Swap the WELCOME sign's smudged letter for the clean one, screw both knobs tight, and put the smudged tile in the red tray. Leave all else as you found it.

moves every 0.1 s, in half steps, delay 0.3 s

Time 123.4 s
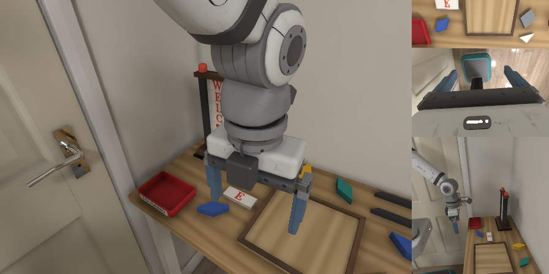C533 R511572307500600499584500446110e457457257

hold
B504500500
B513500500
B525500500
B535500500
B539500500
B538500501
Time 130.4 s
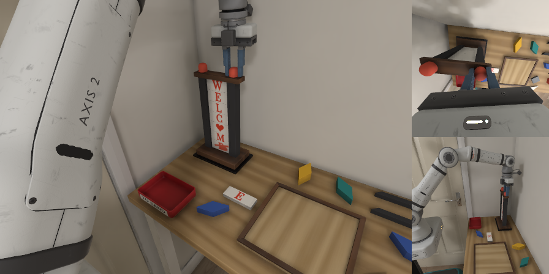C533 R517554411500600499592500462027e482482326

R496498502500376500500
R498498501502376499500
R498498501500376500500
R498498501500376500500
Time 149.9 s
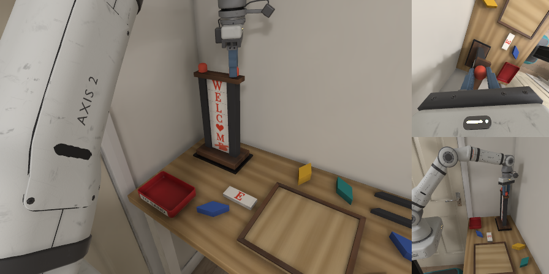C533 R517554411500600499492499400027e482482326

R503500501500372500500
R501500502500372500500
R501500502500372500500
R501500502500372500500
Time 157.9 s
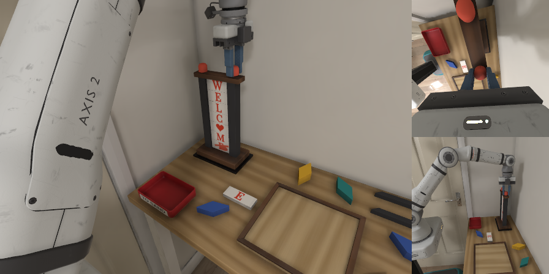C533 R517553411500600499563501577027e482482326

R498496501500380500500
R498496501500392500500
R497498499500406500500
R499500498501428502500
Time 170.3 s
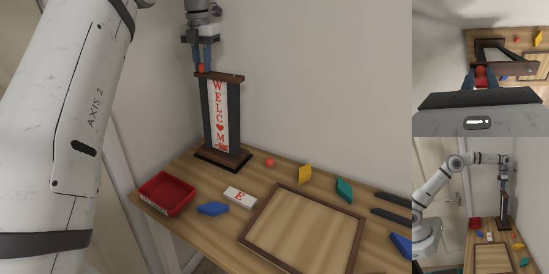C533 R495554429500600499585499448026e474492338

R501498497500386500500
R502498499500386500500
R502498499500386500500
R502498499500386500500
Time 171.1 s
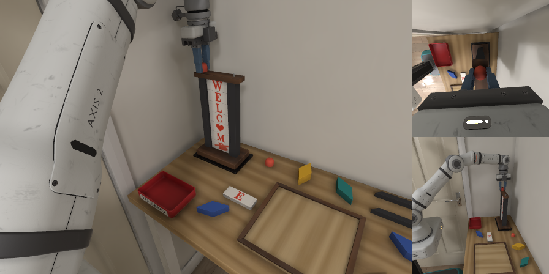C533 R495554429501600499552500585026e474492338

R500498500500386500500
R500498500500386500500
R500498500500394500500
R500498500500408500500
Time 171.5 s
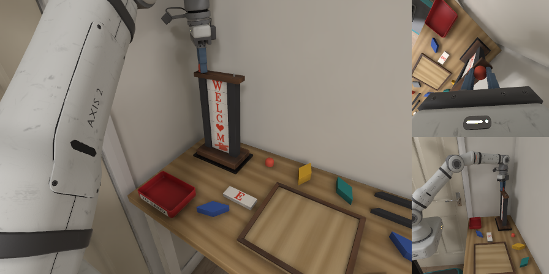C533 R495554429501600499475501597026e474492338

R500498500500428500500
R500498500500450500510
R500498500500474500509
hold
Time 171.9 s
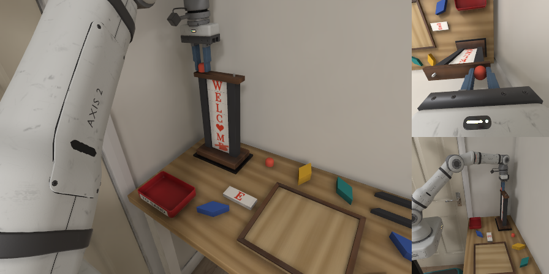C533 R495554429501600499423501563026e474492338

R500500500
hold
hold
R500500500500546500500
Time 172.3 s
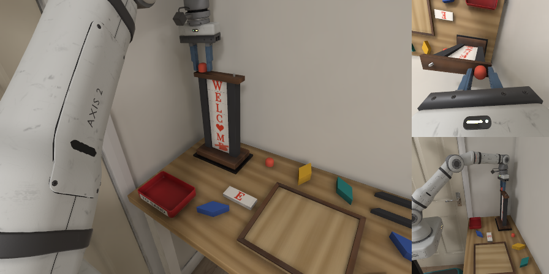C533 R495554429501600499410501544035e474492338

R500500500501592502500
R500500500501618502500
R499500498500620500500
R499500498500620500500
R498500501500620500500
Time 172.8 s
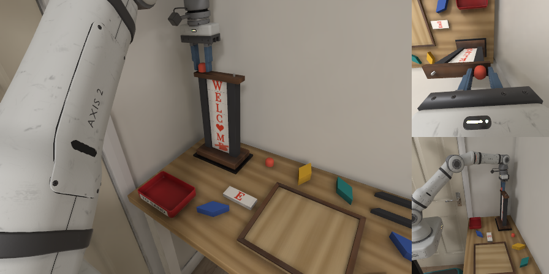C533 R495554429501600500427501568035e474492338

R500498500500622500500
R500498500500622500500
R499498498500620500500
R500500500500620500500
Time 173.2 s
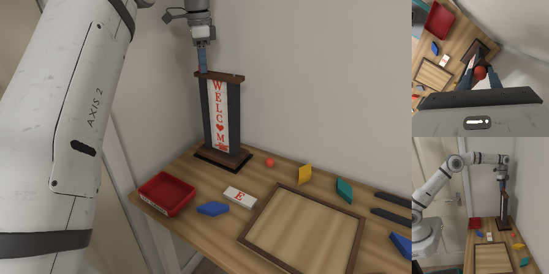C533 R495554429500600500492500600035e474492338

R500500500500620500500
R500500500500620500500
R499498498500620500500
R500498500501620502500
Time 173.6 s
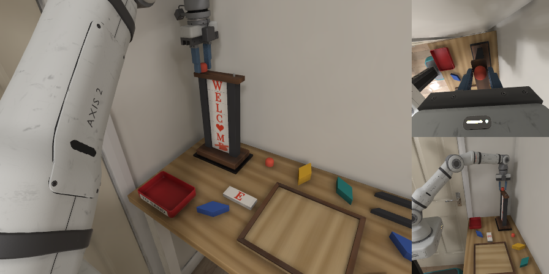C533 R495554429501600500576500565035e474492338

R500500500501620502500
R500500500500620500500
R499500498500620500500
R500500500500620500500
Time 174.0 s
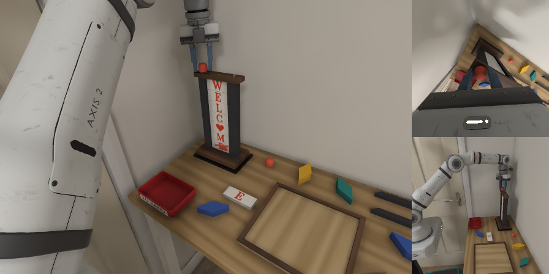C533 R495554429501600500599499486035e474492338

R500500500500620500500
R500500500500614500465
R499500498500574500500
R499498498500530500500
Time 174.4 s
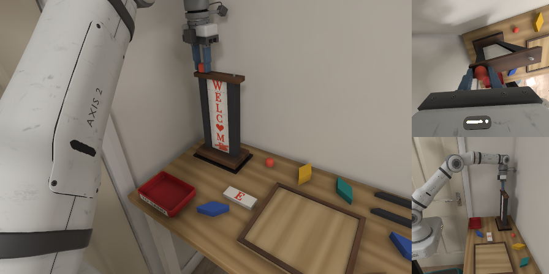C533 R495554429501600500556499417035e474491338

hold
hold
hold
hold
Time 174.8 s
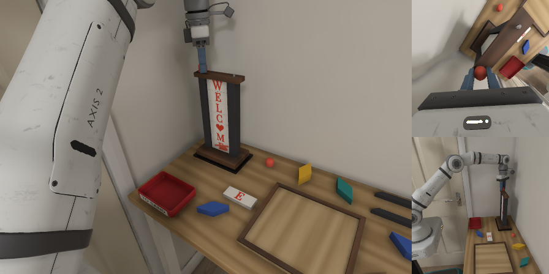C533 R495554429501600499505499400027e474492338

R500498500500454500500
R500498500500408500500
R500498500500382500500
R500498500500380500500
R500498500500380500500
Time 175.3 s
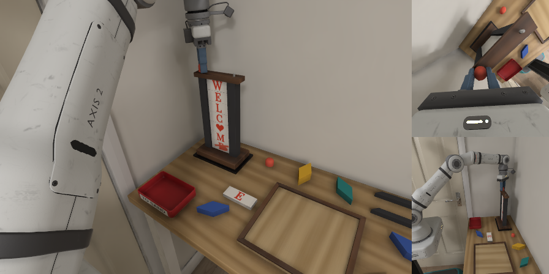C533 R495554429501600499524499403027e474492338

R500498500500382500500
R500498500500382500500
R500498500500380500500
R500498500500380500500
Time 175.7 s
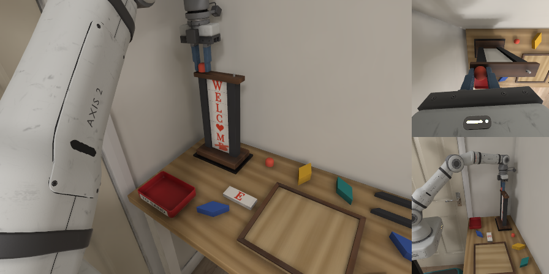C533 R495554429501600500588499453027e474491338

R500498500500380500500
R500498500500380500500
R500498500500380500500
R500498500500380500500
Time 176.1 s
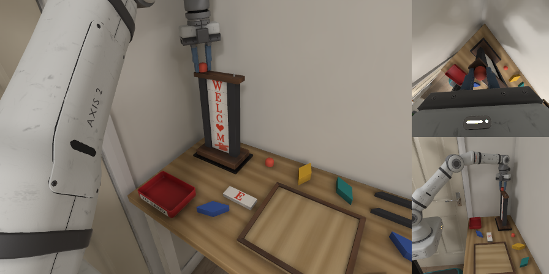C533 R495554429500600500597500524027e474491338

R500498500500382500500
R500498500500382500500
R501498502500380500500
R501498502500380500500
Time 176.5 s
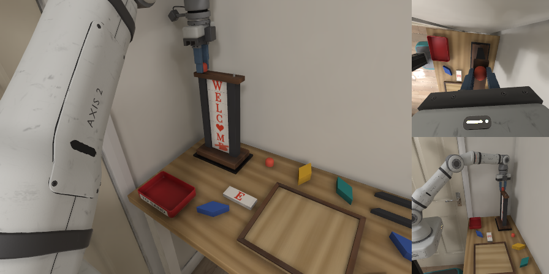C533 R495554429500600500538500593027e474491338

R500498500500382500500
R500498500500392500500
R500498500500406500500
R501498502500428500500
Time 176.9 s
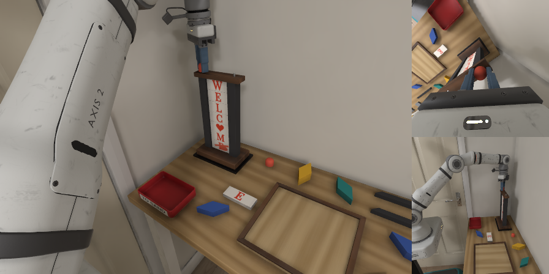C533 R495554429500600499466501594027e474492339

R500498500500450500510
R500498500500474500508
hold
hold
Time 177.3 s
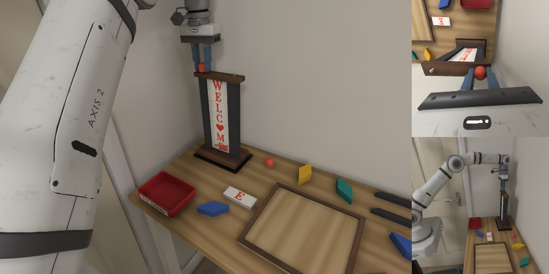C533 R495554429500600499413500550027e474492339

hold
R500500500
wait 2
R499500498500546500500
R499500498499592498500
R500500500499618498500
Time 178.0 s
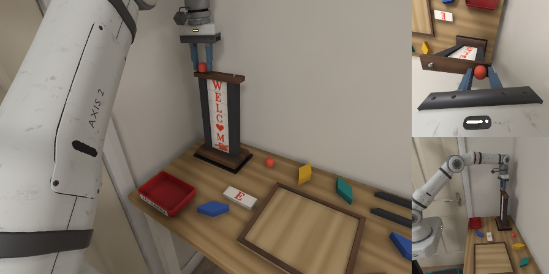C533 R495554429500600499410500544035e474492339

R498500501500620500500
R500500500500620500500
R499498498500620500500
R500498500500620500500
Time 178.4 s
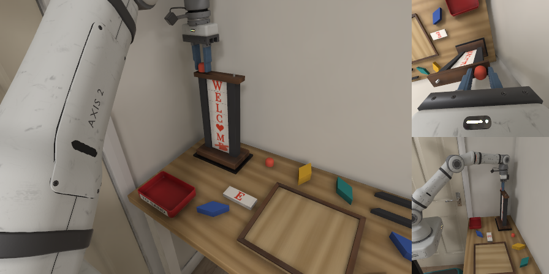C533 R495554429501600499443501582035e474492339

R500498500500622500500
R500500500500622500500
R499500498500620500500
R499500498500620500500
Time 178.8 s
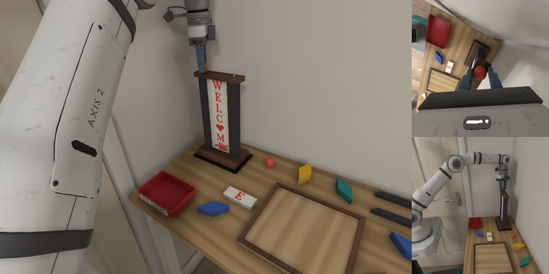C533 R495554429500600499513501599035e474492338

R500498500500620500500
R500498500500620500500
R500500500500620500500
R499500498498620501500
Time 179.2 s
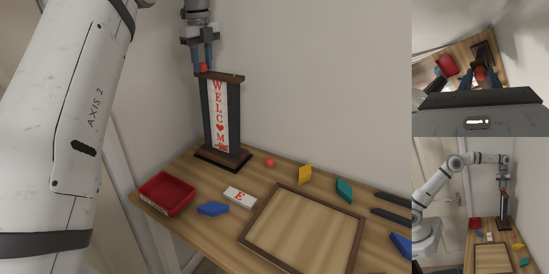C533 R495554429500600500588500547035e474491338

R500500500500620500500
R500500500500620500500
R500498500500620500500
R500498500500620500500
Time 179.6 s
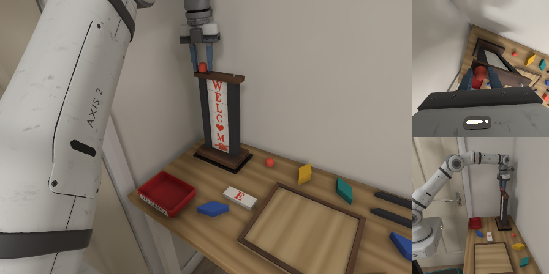C533 R495554429500600500594500466035e474492338

R500500500500614500465
R499500498500574500500
R499498498500530500500
hold
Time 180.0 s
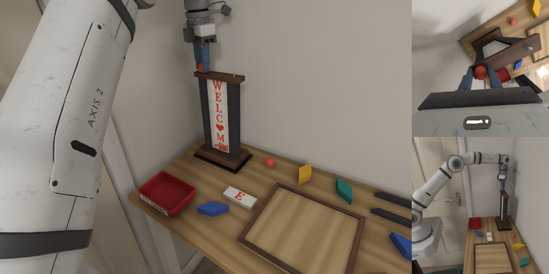C533 R495554429501600499537499407035e474492338

hold
hold
hold
hold
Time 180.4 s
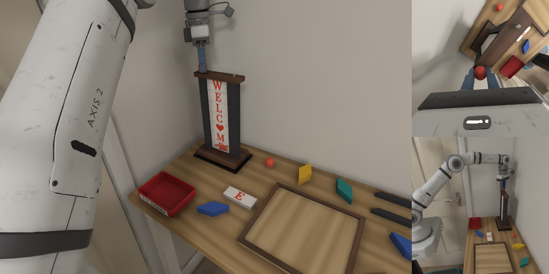C533 R495554429501600499505499400026e474492338

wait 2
R500496500500454500500
R500496500500408500500
R500496500500382500500
R500496500500380500500
R500496500500380500500
R500496500500380500500
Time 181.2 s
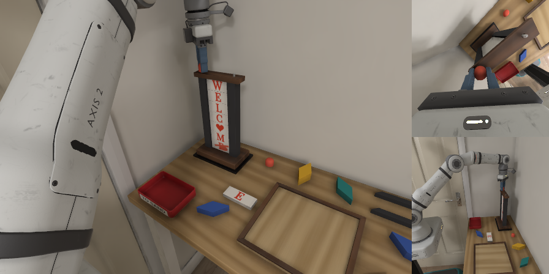C533 R495554429501600499534499406026e474492338

R500496500500380500500
R500496500500382500500
R500496500500382500500
R500496500500380500500
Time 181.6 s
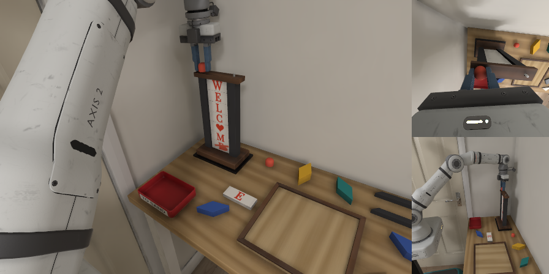C533 R495554429501600500593499463026e474491338

R500496500500380500500
R500496500500380500500
R500496500500380500500
R500496500500380500500
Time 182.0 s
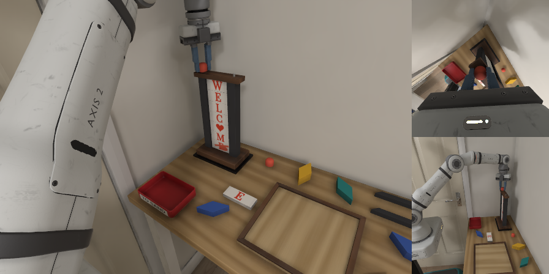C533 R495554429500600499590500544026e474492338

R500496500500382500500
R500498500500382500500
R500498500500380500500
R500496500500382500500
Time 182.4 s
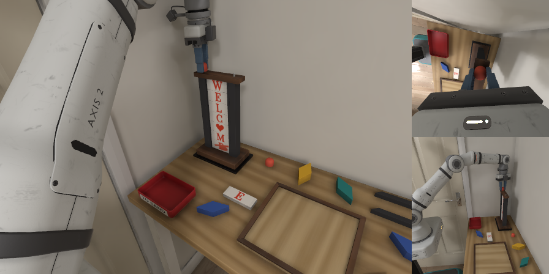C533 R495554429500600499528501596026e474492338

R500496500500392500500
R500498500500406500500
R500498500500428500500
R501496502500450500510
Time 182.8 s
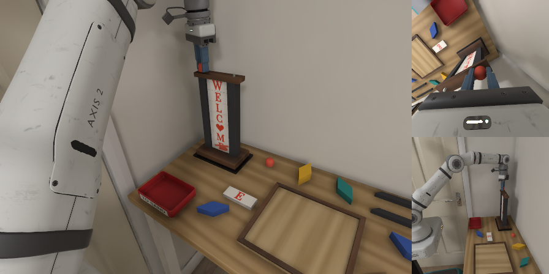C533 R495554429500600499457501590026e474492338

R500498500500474500509
R500498500500490500500
hold
R500500500
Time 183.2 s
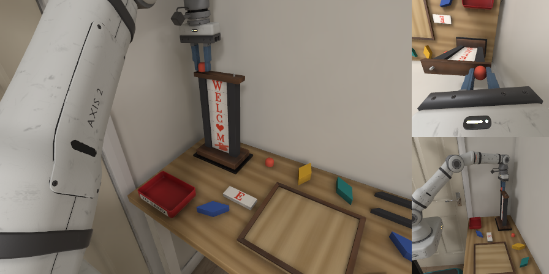C533 R495554429501600499413501550026e474492338

hold
hold
hold
hold
hold
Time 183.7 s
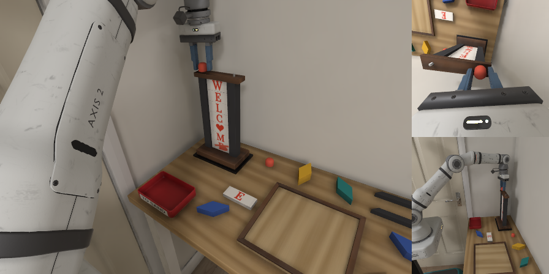C533 R495554429501600499410501543035e474492339

R499500498
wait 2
R500500500
hold
R500500500500524500500
R499500498500570500500
R499500498500606500500
R500500500500618500500
R500498500500620500500
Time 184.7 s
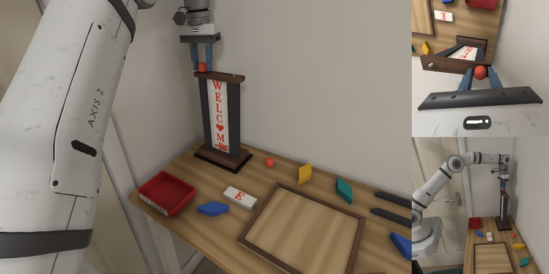C533 R495554429501600499412501548035e474492338

R500500500500620500500
R499498498500620500500
R499500498500620500500
R500498500500620500500
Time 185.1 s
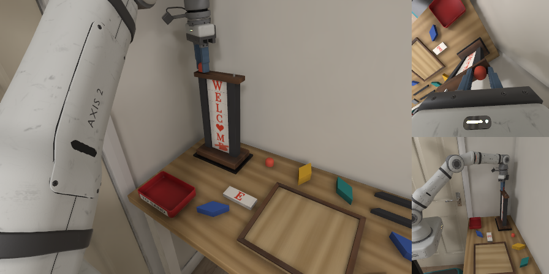C533 R495554429500600499461501592035e474492338

R500500500500620500500
R500500500500622500500
R500500500500622500500
R500498500500620500500
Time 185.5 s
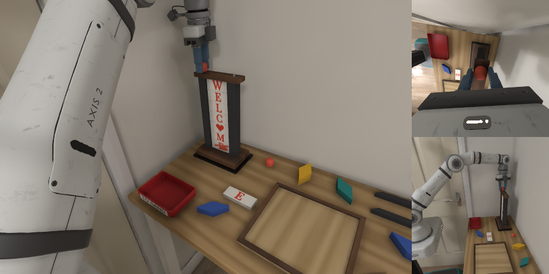C533 R495554428500600500543500590035e474491338

R500498500500620500500
R499500498500620500500
R499500498500620500500
R500500500500620500500
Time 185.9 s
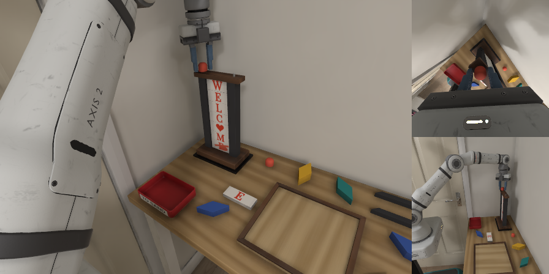C533 R495554429501600500598500517035e474491338

R500498500500620500500
R500500500500620500500
R500500500501620502500
R500500500501596502465
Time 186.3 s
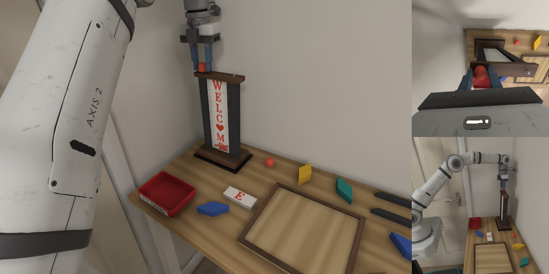C533 R495554429501600500579499438035e474491338

R500498500500552500500
hold
hold
hold
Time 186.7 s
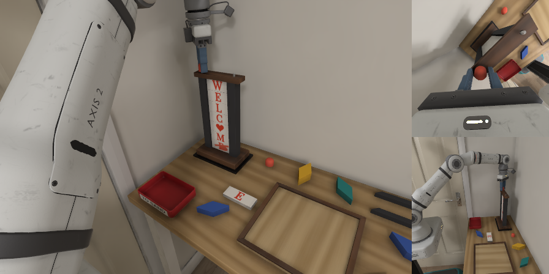C533 R495554429500600500511500401032e474492338

hold
R500498500500452500500
R500498500500406500500
R500498500500382500500
R499498498500382500500
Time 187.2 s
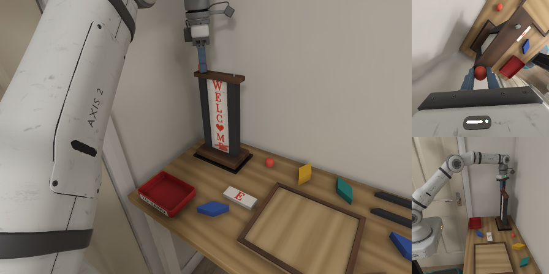C533 R495554429500600500504499400027e474492338

R499498498500382500500
R499498498500380500500
R499498498500380500500
R499498498500380500500
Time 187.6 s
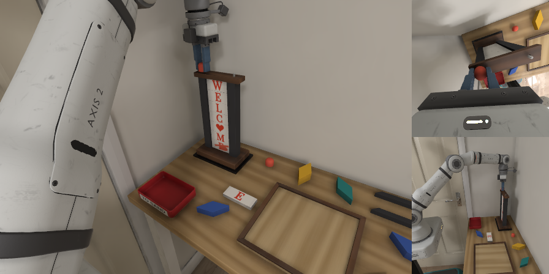C533 R495554429500600500562499421027e474492338

R499498498500380500500
R499498498500380500500
R499498498500382500500
R499498498500382500500
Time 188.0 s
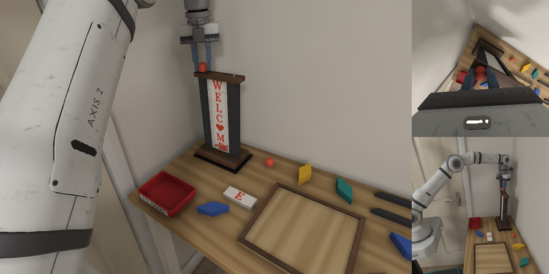C533 R495554429500600499600500503027e474492338

R499498498500380500500
R500498500500380500500
R500498500500380500500
R500498500500380500500
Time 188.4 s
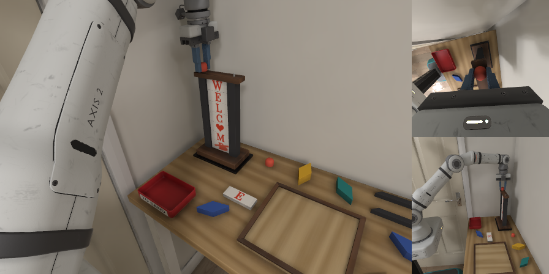C533 R495554429500600499565500576027e474492338

R500498500500380500500
R500498500500382500500
R500498500500392500500
R500498500500406500500
